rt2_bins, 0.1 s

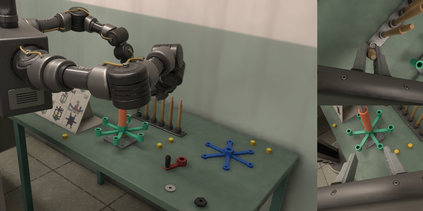R 443 -329 282, 3 70 -71, 100 -4 0, 53. L 642 59 143, 30 -27 -91, -68 -73 0, 15. Base. Camera -204 -1303 766, 53 75 -40, 83 -56 6

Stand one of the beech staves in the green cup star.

0 128 128 128 128 128 128 132 124 125 138 128 128 126 254 128 128 128
